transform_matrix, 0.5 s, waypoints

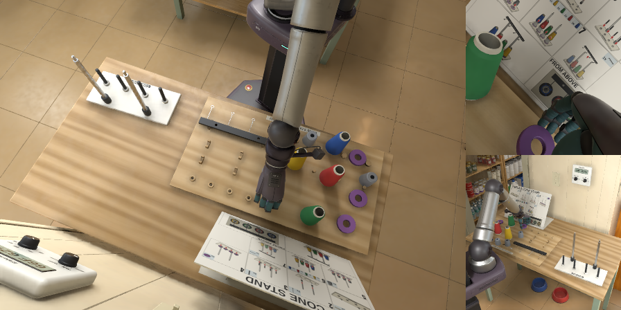R 553 361 62, 2 1 -100, 84 54 2, 50, tips 15 10 125, 21 76 126, 4 75 125, -12 69 122, -28 71 109. Base. Camera 764 361 871, -27 -20 -94, -65 76 2
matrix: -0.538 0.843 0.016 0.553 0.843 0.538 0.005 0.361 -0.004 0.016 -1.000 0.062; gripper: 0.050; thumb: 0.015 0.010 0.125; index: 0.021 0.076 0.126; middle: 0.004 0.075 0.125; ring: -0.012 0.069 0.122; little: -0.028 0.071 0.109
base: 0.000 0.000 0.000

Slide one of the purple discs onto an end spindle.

matrix: -0.687 0.727 0.009 0.540 0.727 0.687 0.007 0.157 -0.001 0.012 -1.000 0.113; gripper: 0.036; thumb: 0.016 0.026 0.123; index: 0.020 0.066 0.124; middle: 0.004 0.070 0.124; ring: -0.012 0.068 0.122; little: -0.027 0.070 0.109
